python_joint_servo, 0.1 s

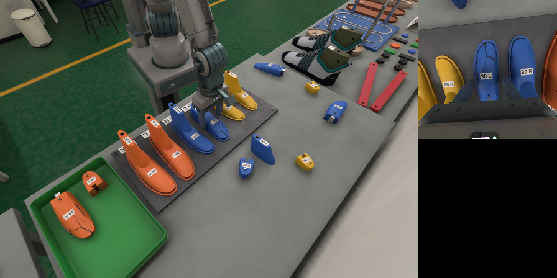R joints 24 23 19 128 -14 31 -3, 441 -54 34, 0 0 -100, 14 -99 0, 65. Torso joints 515. Base. Camera 830 -324 563, -49 33 -81, 57 82 -1
arm.servo_j([0.422, 0.401, 0.323, 2.233, -0.245, 0.541, -0.050])
arm.gripper.move(0.065)
torso.move(0.515)
base.move(0.000, 0.000, 0.000)

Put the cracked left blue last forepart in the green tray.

arm.servo_j([0.407, 0.427, 0.308, 2.240, -0.263, 0.508, -0.033])
